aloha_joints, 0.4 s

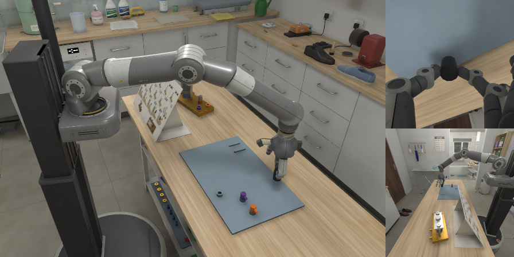R joints 21 71 13 53 -31 67 -102, 767 -179 79, 1 3 -100, 27 96 3, 27, tips 0 -27 175, 30 108 169, 0 23 177, -30 107 170. Torso joints 881. Base. Camera 268 -1061 936, 14 81 -57, 99 -17 0
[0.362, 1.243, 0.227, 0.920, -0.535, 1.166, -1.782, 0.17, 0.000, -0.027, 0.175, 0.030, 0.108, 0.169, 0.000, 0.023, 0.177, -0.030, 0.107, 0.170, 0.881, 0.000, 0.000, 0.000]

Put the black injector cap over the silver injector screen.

[0.366, 1.237, 0.231, 0.918, -0.533, 1.182, -1.793, 0.08, 0.000, -0.009, 0.169, 0.030, 0.097, 0.175, 0.000, -0.004, 0.166, -0.030, 0.100, 0.175, 0.881, 0.000, 0.000, 0.000]
